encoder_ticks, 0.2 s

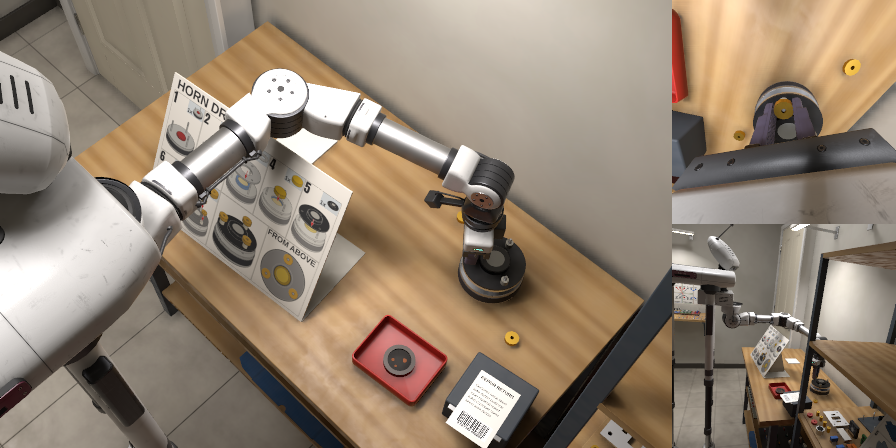R joints -9 93 100 81 86 81 162, 750 -304 889, 1 1 -100, 80 60 1, 24. Torso joints 674. Base. Camera 62 -655 2195, 36 37 -85, 70 -72 -1
1951,3109,3187,2964,3024,2970,3886,24,674,0,0,2048

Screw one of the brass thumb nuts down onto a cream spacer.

1951,3108,3186,2964,3022,2969,3889,39,674,0,0,2048
